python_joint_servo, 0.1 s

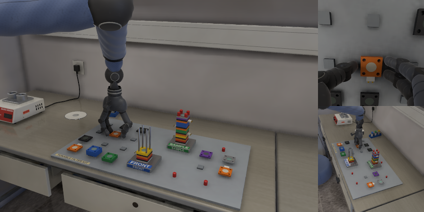R joints 103 50 -123 113 -66 -1 37, 675 -325 32, 0 1 -100, -40 92 1, 52, tips 0 -38 177, 15 36 178, -15 37 178. Torso joints 675. Base. Camera 77 -1228 552, 65 68 -34, 73 -68 2
arm.servo_j([1.799, 0.875, -2.141, 1.972, -1.145, -0.016, 0.644])
arm.gripper.move(0.052)
arm.move_thumb(0.000, -0.038, 0.177)
arm.move_index(0.015, 0.036, 0.178)
arm.move_middle(-0.015, 0.037, 0.178)
torso.move(0.675)
base.move(0.000, 0.000, 0.000)

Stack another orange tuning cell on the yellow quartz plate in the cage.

arm.servo_j([1.797, 0.876, -2.141, 1.971, -1.142, -0.015, 0.641])
arm.gripper.move(0.044)
arm.move_thumb(0.000, -0.033, 0.177)
arm.move_index(0.015, 0.031, 0.178)
arm.move_middle(-0.015, 0.032, 0.178)
